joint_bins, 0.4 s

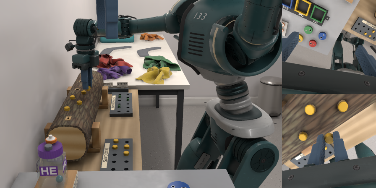R joints 76 43 -75 105 -98 98 -88, 453 -181 199, 1 1 -100, -54 -84 -1, 17. L joints 151 52 -126 87 -57 108 -148, 416 347 482, 0 0 -100, 6 -100 0, 110. Torso joints 422. Base. Camera 465 975 571, -17 -93 -34, -98 18 0

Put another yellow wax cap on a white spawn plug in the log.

127 156 132 100 129 123 73 19 128 128 128 128 128 128 128 255 128 128 128 128
